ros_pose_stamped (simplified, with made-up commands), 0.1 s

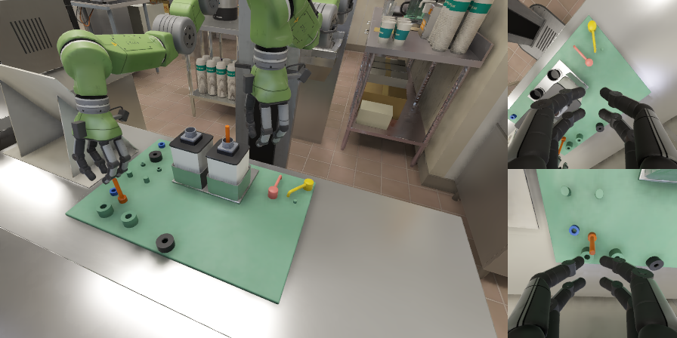R 623 -240 945, 25 -1 -97, 3 100 0, 22, tips 19 -19 147, 18 19 147, -18 19 147, -18 -19 147. L 512 113 1053, 0 0 -100, 79 61 0, 21, tips 18 18 147, 18 -18 146, -18 -18 147, -18 18 147. Base. Camera 978 198 1353, -75 -17 -64, -25 97 4
right_pose: {position: {x: 0.6225, y: -0.2395, z: 0.9451}, orientation: {x: 0.017, y: 0.992, z: -0.001, w: 0.128}}
right_gripper: {position: 0.0217}
right_thumb: {thumb_x: 0.0186, thumb_y: -0.0190, thumb_z: 0.1469}
right_index: {index_x: 0.0184, index_y: 0.0187, index_z: 0.1467}
right_middle: {middle_x: -0.0184, middle_y: 0.0187, middle_z: 0.1467}
right_ring: {ring_x: -0.0184, ring_y: -0.0187, ring_z: 0.1467}
left_pose: {position: {x: 0.5115, y: 0.1133, z: 1.0533}, orientation: {x: -0.442, y: -0.897, z: 0.002, w: 0.000}}
left_gripper: {position: 0.0206}
left_thumb: {thumb_x: 0.0184, thumb_y: 0.0182, thumb_z: 0.1469}
left_index: {index_x: 0.0184, index_y: -0.0184, index_z: 0.1461}
left_middle: {middle_x: -0.0184, middle_y: -0.0184, middle_z: 0.1466}
left_ring: {ring_x: -0.0184, ring_y: 0.0181, ring_z: 0.1466}
base: {forward: 0.0000, left: 0.0000, turn_left: 0.000}

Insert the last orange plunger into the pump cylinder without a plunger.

right_pose: {position: {x: 0.6215, y: -0.2396, z: 0.9362}, orientation: {x: 0.012, y: 0.991, z: -0.002, w: 0.131}}
right_gripper: {position: 0.0215}
right_thumb: {thumb_x: 0.0185, thumb_y: -0.0185, thumb_z: 0.1462}
right_index: {index_x: 0.0184, index_y: 0.0188, index_z: 0.1467}
right_middle: {middle_x: -0.0184, middle_y: 0.0188, middle_z: 0.1467}
right_ring: {ring_x: -0.0184, ring_y: -0.0192, ring_z: 0.1467}
left_pose: {position: {x: 0.5118, y: 0.1132, z: 1.0531}, orientation: {x: -0.442, y: -0.897, z: 0.001, w: 0.000}}
left_gripper: {position: 0.0211}
left_index: {index_x: 0.0184, index_y: -0.0185, index_z: 0.1460}
left_middle: {middle_x: -0.0184, middle_y: -0.0180, middle_z: 0.1468}
left_ring: {ring_x: -0.0184, ring_y: 0.0182, ring_z: 0.1470}
base: {forward: 0.0002, left: 0.0001, turn_left: 0.000}
